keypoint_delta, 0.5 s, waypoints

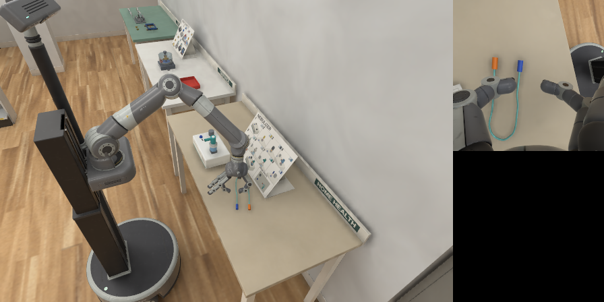R 69 1070 877, -4 94 -34, -100 -6 -4, 38, tips 0 -32 158, 30 124 157, 0 30 160, -30 125 157. Base. Camera 1169, 2 67 74, 100 -3 0

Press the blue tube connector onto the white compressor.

R516547484491497491500499498t500500499i500501499m500500500r500500500 B500500500
